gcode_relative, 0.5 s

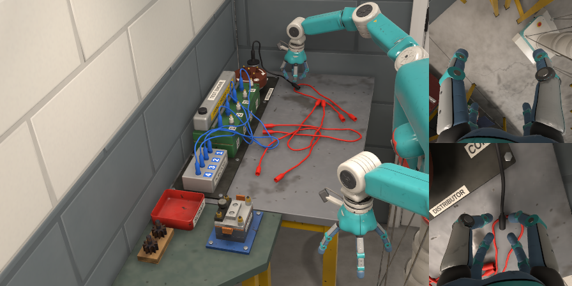R 374 -756 855, 7 -8 -99, -100 2 -7, 39, tips 0 -26 123, 26 0 123, 0 26 123, -26 0 123. L 328 346 984, 0 -1 -100, -1 -100 1, 126, tips 0 73 123, 73 0 123, 0 -73 123, -73 0 123. Base. Camera 528 1243 1881, 8 -83 -55, -100 -4 -9

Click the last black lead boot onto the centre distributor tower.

T1 G91 G1 X0.5 Y-5.5 Z-28.8 A-1.3 B-0.9 C1.2 S38.9
